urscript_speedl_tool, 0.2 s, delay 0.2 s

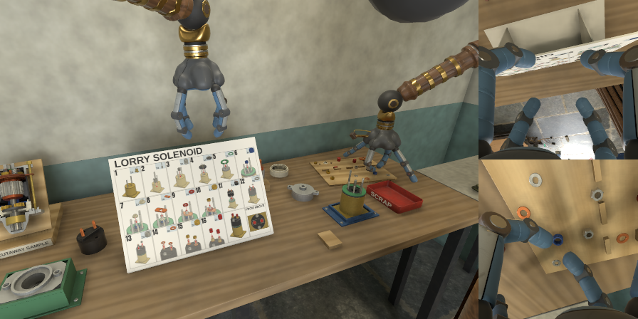R 549 538 999, 0 100 -1, 82 0 57, 26, tips 0 -23 163, 144 0 159, 0 22 163, -146 0 158. L -106 240 713, 0 100 0, 62 0 78, 86, tips 0 52 179, 53 0 179, 0 -53 179, -53 0 179. Base. Camera 569, -1 43 90, 100 3 0

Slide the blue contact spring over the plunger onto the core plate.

speedl(in_tool([0.001, -0.001, 0.024, 0.00, 0.00, 0.00]), a=5) # right
rq_move(221) # right
set_thumb([0.000, 0.000, 0.000]) # right
set_index([0.000, 0.000, 0.000]) # right
set_middle([0.000, 0.000, 0.000]) # right
set_ring([0.000, 0.000, 0.000]) # right
speedl(in_tool([0.000, 0.000, 0.000, 0.00, 0.00, 0.00]), a=5) # left
rq_move(143) # left
set_thumb([0.000, 0.000, 0.000]) # left
set_index([0.000, 0.000, 0.000]) # left
set_middle([0.000, 0.000, 0.000]) # left
set_ring([0.000, 0.000, 0.000]) # left
set_base([0.000, 0.000, 0.00])
